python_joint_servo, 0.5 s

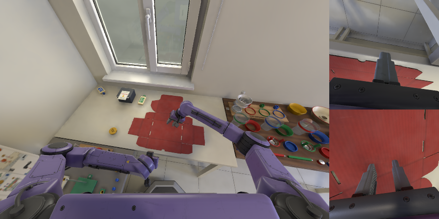R joints 54 28 108 80 -86 -76 75, 544 -45 37, 6 40 -91, 15 90 41, 34. L joints 51 42 77 134 -130 -103 123, 305 73 36, 40 -6 -91, 16 99 0, 0. Torso joints 815. Base. Head 0 52. Camera 126 0 724, 62 0 -78, 0 -100 0
right.servo_j([0.937, 0.494, 1.886, 1.397, -1.492, -1.320, 1.305])
right.gripper.move(0.034)
left.servo_j([0.890, 0.729, 1.350, 2.343, -2.273, -1.791, 2.150])
left.gripper.move(0.000)
torso.move(0.815)
base.move(0.000, 0.000, 0.000)
head.move(-0.001, 0.900)

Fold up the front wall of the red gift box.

right.servo_j([0.899, 0.503, 1.854, 1.412, -1.549, -1.249, 1.296])
right.gripper.move(0.000)
left.servo_j([0.871, 0.712, 1.308, 2.270, -2.356, -1.707, 2.129])
head.move(0.000, 0.900)
